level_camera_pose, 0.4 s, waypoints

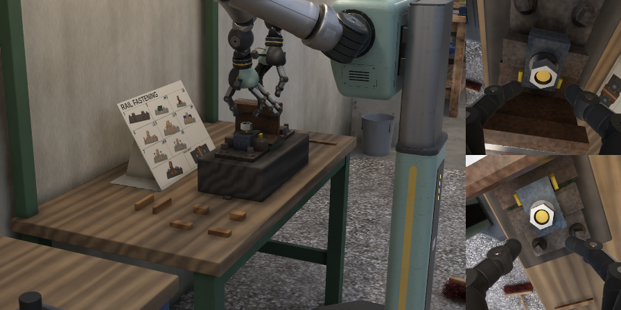R 126 482 2266, -6 99 -16, -72 6 69, 44, tips 0 -32 145, 23 101 131, 0 30 147, -23 102 129. L 41 508 2083, 7 99 15, -95 2 30, 44, tips 0 31 145, 23 -102 130, 0 -30 147, -23 -100 132. Base. Camera 752, 0 30 95, 100 0 0
R532621817494599484428506569044t500500500i500500500m500500500r500500500 L510627771507599515405502530044t500500500i500500500m500500500r500500500 B500500500

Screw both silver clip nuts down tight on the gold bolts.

R530627814494599485429506570045i500503497 L510628771507599515405503530044i500499500m500500499r500496496
